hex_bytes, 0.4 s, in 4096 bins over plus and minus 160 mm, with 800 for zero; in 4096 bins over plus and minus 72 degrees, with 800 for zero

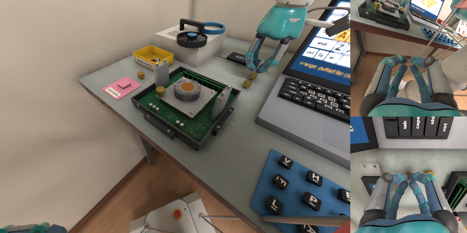R 222 176 323, -1 100 0, -100 -1 -9, 11, tips 0 -13 122, 11 0 122, 0 11 122, -11 0 122. L -126 194 -26, 81 26 52, 41 -89 -19, 13, tips 0 14 123, 13 0 124, 0 -13 124, -13 0 123. Base. Head -21 50. Camera 1066, 0 77 64, 100 0 0

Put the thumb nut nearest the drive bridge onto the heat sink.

80480391A805806800C4B8007E37FC81A8007FA8008197FA7E98007FB800800800800800800E52800800800800800800800800800800800800800800800800800
